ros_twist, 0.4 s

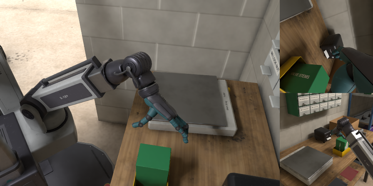R 291 -482 183, -45 -29 -85, 65 -75 -9, 93, tips 15 -34 107, 21 127 102, 4 128 107, -13 129 103, -31 122 80. Camera -8 -808 797, 41 59 -70, 82 -57 0

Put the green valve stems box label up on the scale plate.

twist: {linear: {x: -0.043, y: -0.009, z: -0.047}, angular: {x: 0.00, y: 0.00, z: 0.00}}
gripper: {position: 0.093}
thumb: {thumb_x: 0.000, thumb_y: 0.000, thumb_z: 0.000}
index: {index_x: 0.000, index_y: 0.000, index_z: 0.000}
middle: {middle_x: 0.000, middle_y: 0.000, middle_z: 0.000}
ring: {ring_x: 0.000, ring_y: 0.000, ring_z: 0.000}
little: {little_x: 0.000, little_y: 0.000, little_z: 0.000}
